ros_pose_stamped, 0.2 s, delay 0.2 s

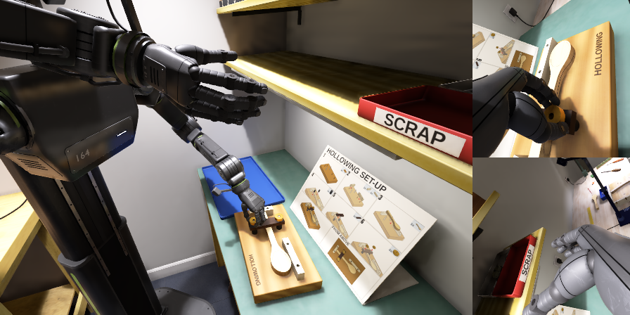R 514 -79 646, 74 65 -16, 59 -75 -30, 81, tips 13 -10 103, 18 89 104, 3 90 105, -11 90 102, -24 88 86. L 415 202 103, 1 1 -100, -94 35 -1, 24, tips 13 -20 105, 20 -55 105, 5 -57 105, -8 -34 55, -18 -33 50. Base. Camera 620 -371 703, -34 80 -49, 93 35 -8
right_pose: {position: {x: 0.5141, y: -0.0791, z: 0.6460}, orientation: {x: -0.745, y: -0.157, z: -0.565, w: 0.317}}
right_gripper: {position: 0.0806}
right_thumb: {thumb_x: 0.0125, thumb_y: -0.0104, thumb_z: 0.1033}
right_index: {index_x: 0.0178, index_y: 0.0890, index_z: 0.1043}
right_middle: {middle_x: 0.0033, middle_y: 0.0896, middle_z: 0.1053}
right_ring: {ring_x: -0.0106, ring_y: 0.0899, ring_z: 0.1022}
right_little: {little_x: -0.0236, little_y: 0.0879, little_z: 0.0858}
left_pose: {position: {x: 0.4147, y: 0.2017, z: 0.1027}, orientation: {x: -0.571, y: 0.821, z: 0.001, w: 0.006}}
left_gripper: {position: 0.0240}
left_thumb: {thumb_x: 0.0134, thumb_y: -0.0197, thumb_z: 0.1046}
left_index: {index_x: 0.0196, index_y: -0.0552, index_z: 0.1048}
left_middle: {middle_x: 0.0053, middle_y: -0.0573, middle_z: 0.1049}
left_ring: {ring_x: -0.0080, ring_y: -0.0337, ring_z: 0.0552}
left_little: {little_x: -0.0178, little_y: -0.0327, little_z: 0.0496}
base: {forward: 0.0000, left: 0.0000, turn_left: 0.000}

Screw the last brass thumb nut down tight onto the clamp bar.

right_pose: {position: {x: 0.5150, y: -0.0802, z: 0.6456}, orientation: {x: -0.745, y: -0.156, z: -0.565, w: 0.317}}
left_pose: {position: {x: 0.4159, y: 0.2079, z: 0.1032}, orientation: {x: -0.083, y: 0.996, z: -0.004, w: 0.006}}
left_gripper: {position: 0.0044}
left_thumb: {thumb_x: 0.0123, thumb_y: -0.0332, thumb_z: 0.1014}
left_index: {index_x: 0.0196, index_y: -0.0512, index_z: 0.1038}
left_middle: {middle_x: 0.0053, middle_y: -0.0522, middle_z: 0.1033}
left_ring: {ring_x: -0.0079, ring_y: -0.0338, ring_z: 0.0511}
left_little: {little_x: -0.0167, little_y: -0.0327, little_z: 0.0461}
base: {forward: -0.0001, left: -0.0001, turn_left: 0.000}
